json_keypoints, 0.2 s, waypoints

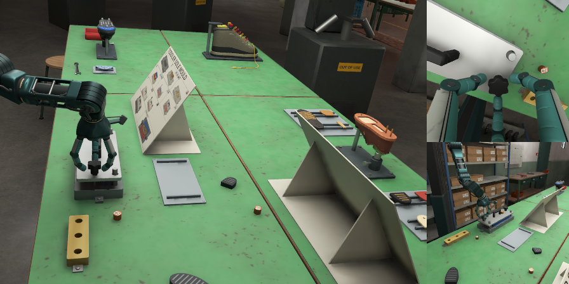R 318 -425 107, 0 -1 -100, -76 -65 0, 49, tips 0 -33 153, 29 17 153, -28 16 152. Base. Camera -485 -1200 746, 80 40 -44, 49 -86 11
{"arm": {"points": [318.2, -424.4, 227.2, 344.6, -402.7, 107.1, 292.0, -447.3, 107.2], "thumb": [0.0, -32.7, 152.6], "index": [28.7, 16.5, 152.7], "middle": [-28.2, 16.3, 152.4]}, "base": [0.0, 0.0, 0.000]}

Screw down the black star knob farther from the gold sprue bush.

{"arm": {"points": [320.0, -425.3, 228.0, 332.2, -399.5, 107.8, 306.5, -452.7, 108.3], "thumb": [0.0, -27.7, 152.6], "index": [23.6, 13.5, 152.7], "middle": [-24.2, 14.3, 152.4]}, "base": [0.1, 0.0, 0.000]}
